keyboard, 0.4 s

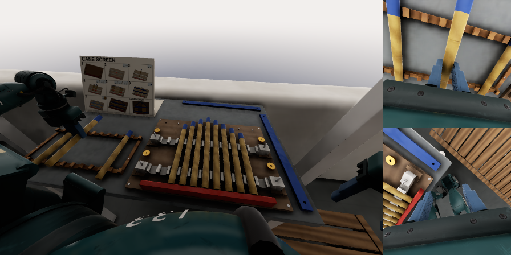R 335 288 78, -1 100 0, 69 1 -72, 61. L -442 357 356, 0 100 0, 99 0 -12, 20. Base. Head 22 42. Camera 425, 0 67 74, 100 0 0

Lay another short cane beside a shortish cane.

L> d102 r20 s9 x20
